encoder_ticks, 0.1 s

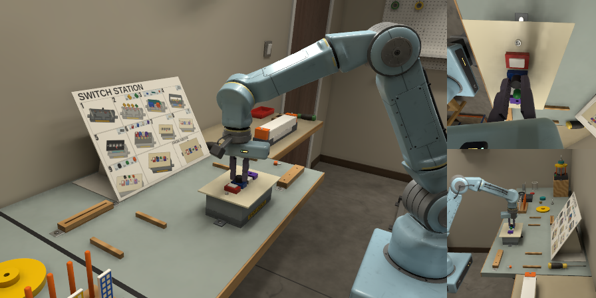R joints -37 24 -11 95 -13 75 77, 489 249 97, -5 3 -100, 96 27 -4, 18. Torso joints 404. Camera 125 903 437, 49 -80 -34, -84 -54 5
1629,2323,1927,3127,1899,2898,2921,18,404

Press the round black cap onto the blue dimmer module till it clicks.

1629,2323,1927,3127,1900,2898,2920,0,404
